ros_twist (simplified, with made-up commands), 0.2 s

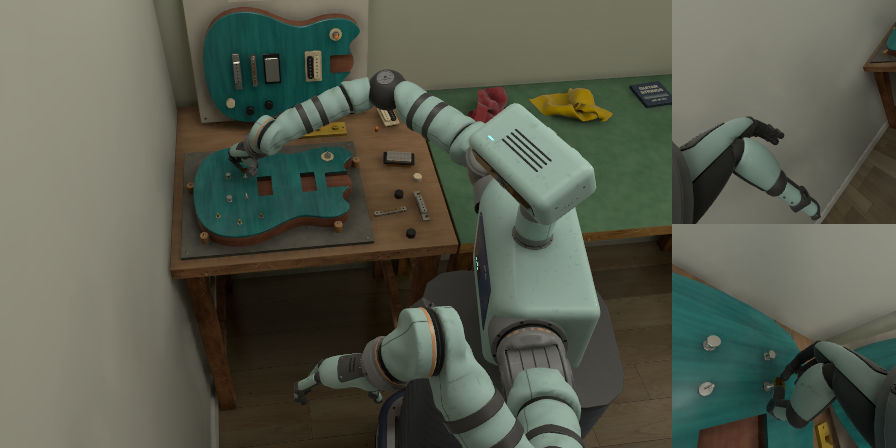R 621 -414 63, -7 -11 -99, 86 -51 0, 5, tips 15 26 90, 15 49 92, 6 37 53. L 347 343 415, 0 0 -100, -100 0 0, 81, tips 13 10 103, 18 -89 104, 3 -90 105. Base. Camera 345 726 1223, 2 -65 -76, -100 -6 2

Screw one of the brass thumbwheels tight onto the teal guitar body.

right_twist: {linear: {x: -0.003, y: -0.001, z: 0.002}, angular: {x: 0.00, y: 0.00, z: 0.00}}
right_gripper: {position: 0.000}
right_thumb: {thumb_x: 0.000, thumb_y: 0.000, thumb_z: 0.000}
right_index: {index_x: 0.000, index_y: 0.000, index_z: 0.000}
right_middle: {middle_x: 0.000, middle_y: 0.000, middle_z: 0.000}
left_twist: {linear: {x: 0.000, y: 0.002, z: -0.001}, angular: {x: 0.00, y: 0.00, z: 0.00}}
left_gripper: {position: 0.081}
left_thumb: {thumb_x: 0.000, thumb_y: 0.000, thumb_z: 0.000}
left_index: {index_x: 0.000, index_y: 0.000, index_z: 0.000}
left_middle: {middle_x: 0.000, middle_y: 0.000, middle_z: 0.000}
cmd_vel: {linear: {x: 0.000, y: 0.000}, angular: {z: 0.00}}
